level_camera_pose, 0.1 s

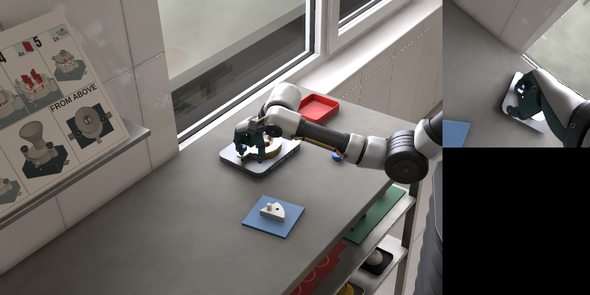R 10 900 1236, 0 100 0, -74 0 67, 29, tips 15 17 124, 16 78 126, 6 43 74, -10 40 66, -22 39 59. Base. Camera 972, -4 57 82, 100 8 0
R503725559500600500426500567029t500500500i500500500m500500500r500500500l500500500 B500500500

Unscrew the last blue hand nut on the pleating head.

R507725565500600500426500567026i499494499l500500499
